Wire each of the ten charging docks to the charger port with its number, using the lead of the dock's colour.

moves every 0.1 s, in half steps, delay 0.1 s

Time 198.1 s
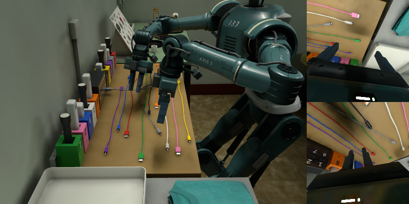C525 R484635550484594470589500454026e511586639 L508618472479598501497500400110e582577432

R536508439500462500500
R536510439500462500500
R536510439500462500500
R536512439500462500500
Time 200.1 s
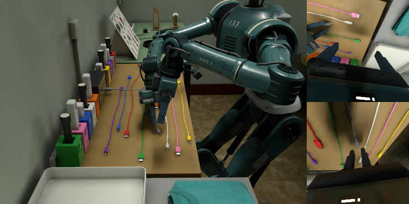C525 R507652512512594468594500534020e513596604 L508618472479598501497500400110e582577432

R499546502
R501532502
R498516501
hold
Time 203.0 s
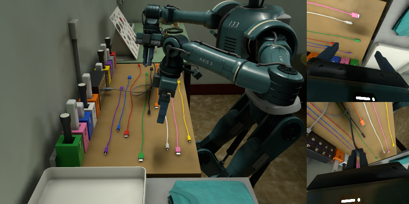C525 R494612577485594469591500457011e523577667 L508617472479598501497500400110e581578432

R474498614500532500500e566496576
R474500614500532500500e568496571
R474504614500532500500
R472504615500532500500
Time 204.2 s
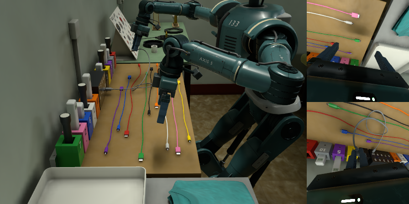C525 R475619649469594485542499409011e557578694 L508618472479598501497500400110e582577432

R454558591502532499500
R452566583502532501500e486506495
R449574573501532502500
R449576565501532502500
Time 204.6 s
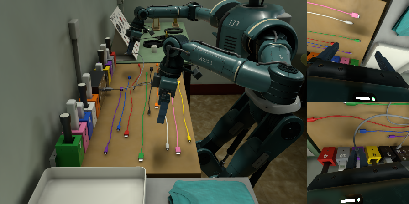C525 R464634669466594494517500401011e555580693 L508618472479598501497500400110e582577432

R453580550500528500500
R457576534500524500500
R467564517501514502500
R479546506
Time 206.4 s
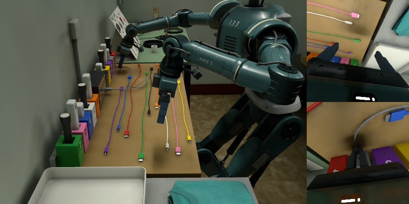C525 R452653680466594500500500400011e544587686 L508618472479598501497500400110e582577432

R485498500
R486500502
R484500500
hold
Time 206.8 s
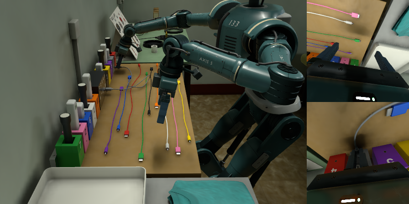C525 R449653680467594500500500400011e541588684 L508617472479598501497500400110e582577432

R489500499
hold
hold
R481500499
R475500498
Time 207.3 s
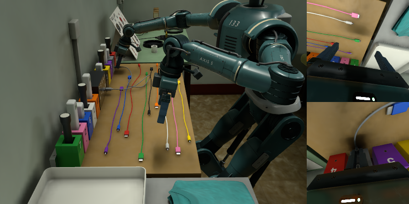C525 R449653680467595500500500400011e540588683 L508617472479598501497500400110e582577432

R475500498
hold
hold
hold
R491500498
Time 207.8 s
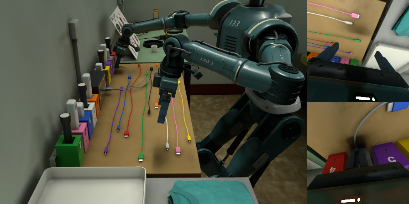C525 R448653680468595500500500400011e539588682 L508617472479598501497500400110e582577432

R498500499
R502500499
R504500499
hold
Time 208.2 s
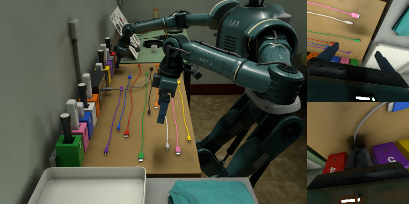C525 R448653680466594500500500400011e541588684 L508618472479598501497500400110e582577432

hold
R504500499500500500515
hold
R504500499
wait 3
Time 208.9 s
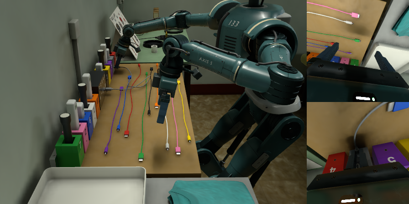C525 R448653680465594500500500400013e541588684 L508618472479598501497500400110e582577432

hold
hold
R502496499
R510474497
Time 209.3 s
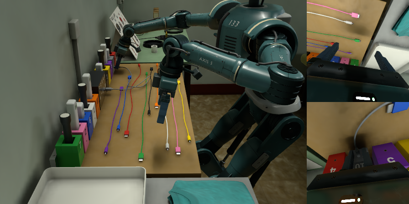C525 R449653680466594500500500400026e541588684 L508618472479598501497500400110e582577432

R517452495
R525442491500502500500
R529446486499508498500
R532454479499518498500e527474518
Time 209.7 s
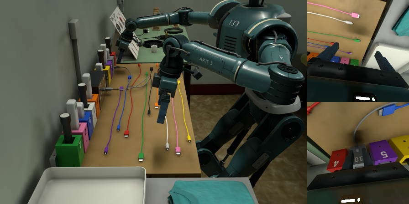C525 R454641678466594502496500400026e546584688 L508618472479598501497500400110e582577432

R535458474498530501500
R535466468498536501500
R533474462499540498500
R525482454499540498500
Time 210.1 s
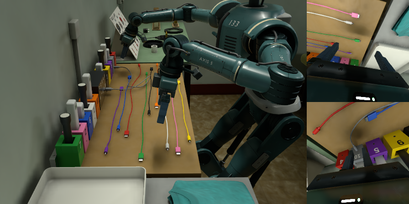C525 R461635672467594509473500404026e550580690 L508618472479598501497500400110e582577432

R519488447498540501500
R512496443498540501500
R505500441500542500500
R499504440500542500500
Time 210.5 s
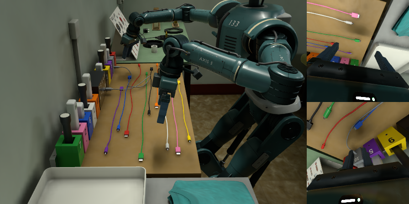C525 R463633660471594518446500416026e545581687 L508617472479598501497500400110e582577432

R497506441498540501500
R495510441498540499500
R493512444499540498500
R493512444500540500500
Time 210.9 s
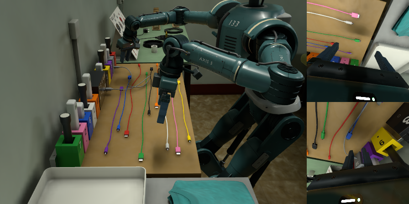C525 R462635646478594526422499438026e534583679 L508618472479598501497500400110e582577432

R493514444498540501500e452504453
R493514444498540501500
R495516443501540502500
R499520442500540500500
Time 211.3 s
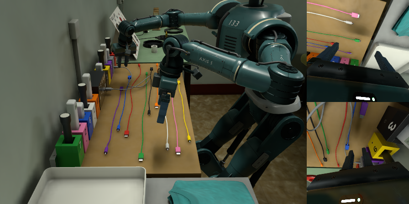C525 R461638634486594532407499463026e525585669 L508618472479598501497500400110e582577432

R499520442500542500500
R502522444500540500500
R502522446501538502500
R504524451499532502500
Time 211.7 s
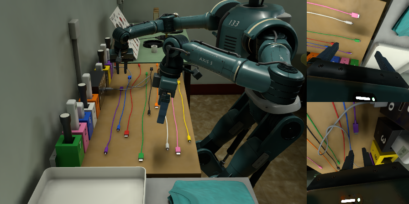C525 R461643623495594534400498491026e518589658 L508618472479598501497500400110e582577432

R504522460498524501500
R504514474500512500500
R501504489500504500500
hold
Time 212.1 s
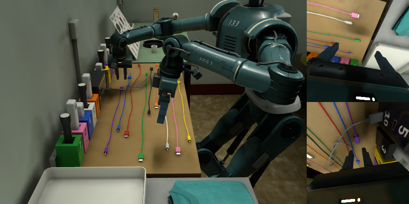C525 R462645618498594534400498500026e516591652 L508618472479598501497500400110e582577432

hold
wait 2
R501500502
hold
hold
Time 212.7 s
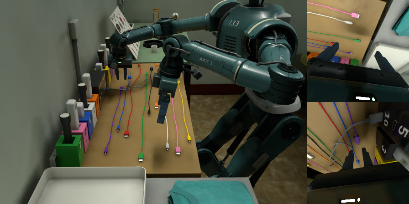C525 R462645618498594534400498500026e516591653 L508618472479598501497500400110e582577432

hold
R497520497501500502497
R494540493501500504500
R494554491499500504500e500516492
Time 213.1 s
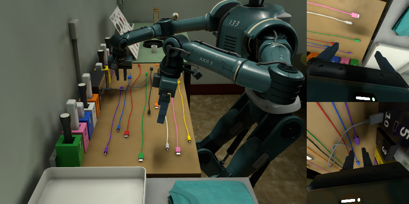C525 R462650618497594534400497500023e516593652 L508618472479598501497500400110e582577432

R494552493499500504500
R497542495
R499530496
R499516498
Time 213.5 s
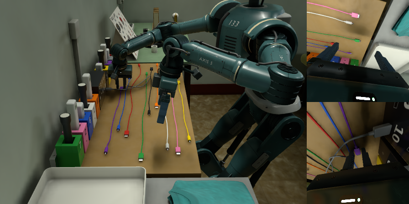C525 R461659617495594534400495500023e516596650 L508617472479598501497500400110e582577432

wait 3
R501508502
R501510502
hold
hold
R500510500500500500477
hold
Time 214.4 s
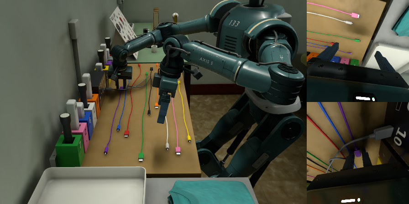C525 R461659617496594534400495500022e516596650 L508617472479598501497500400110e582577432

hold
hold
hold
hold
R497506513
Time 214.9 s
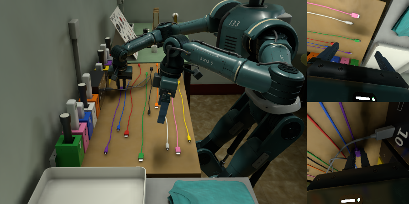C525 R461659616496594534400496500016e516596650 L508617472479598501497500400110e582577432

R497496534
R498476554499500498500
R499446558499500496500
R501424543501500496500
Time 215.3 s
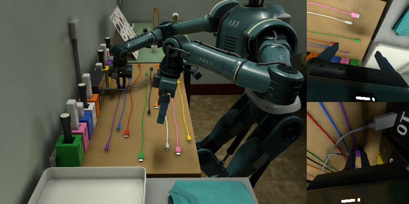C525 R461654625497594534400497500016e518594656 L508617472479598501497500400110e582577432

R500418523501500496500
R500426508501500496500e495462505
R501440504501500496500
R501462502
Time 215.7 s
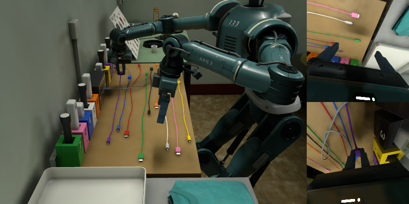C525 R461640629499594534400499499016e518587659 L508617472479598501497500400110e582577432

R500484500
hold
hold
R513484493
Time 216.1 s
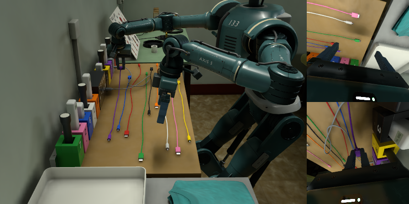C525 R461636629500594534400500499016e518586658 L508618472479598501497500400110e582577432

R524470488e503480510
R526464487500496500500e504466514
R523468486500490500500e503462512
R521472484499478498500e506466513
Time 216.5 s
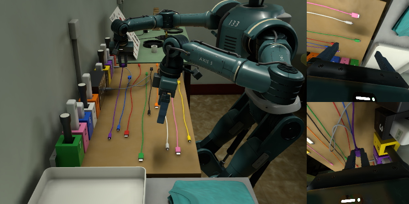C525 R466630626498594535400500496016e519580661 L508618472479598501497500400110e582577432

R520472482499468498500e508474514
R518474481500462500500
R517474477500462500500
R514476474500462500500
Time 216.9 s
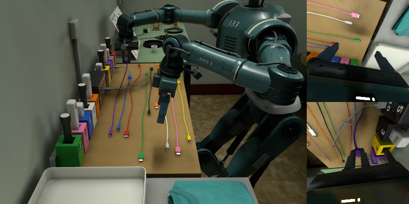C525 R469625623491594533403500474016e520576664 L508617472479598501497500400110e582577432

R513480470499462498500
R508486467499462498500
R502492462500460500500
R498498459500460500500
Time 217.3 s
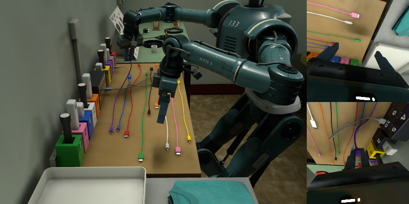C525 R471621615482594529416500445016e520575663 L508618472479598501497500400110e582577432

R493502458500462500500
R486506462500462500500
R480510464500462500500e493500487
R475514469498462501500e496496493
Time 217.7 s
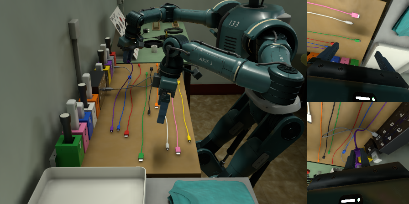C525 R469622607474594523435501424016e518575660 L508617472479598501497500400110e582577432

R471514477498462501500e497502495
R468518481501460502500e497508497
R471522483501460502500e499518498
R474528488500462500500e499524498
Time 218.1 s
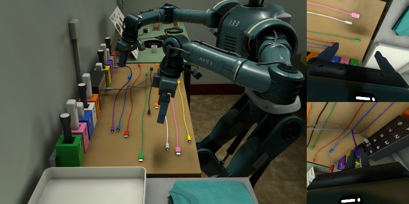C525 R462626602469594514460500408016e518577659 L508618472479598501497500400110e582577432

R475530490500462500500e503518505
R477532492500462500500
R480534493500462500500
R482534494500466500500
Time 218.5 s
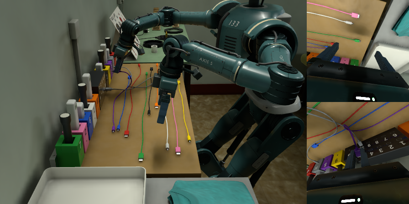C525 R458632600467594506483500401016e518580660 L508618472479598501497500400110e582577432

R483536498500472500500
R483534498500484500500
R485530500
R491518498
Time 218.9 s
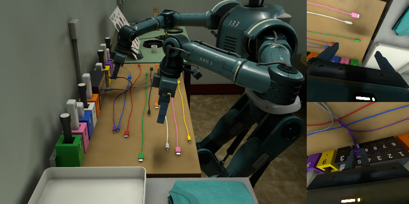C525 R454640600466594500500500400016e518584659 L508618472479598501497500400110e582577432

hold
hold
hold
hold
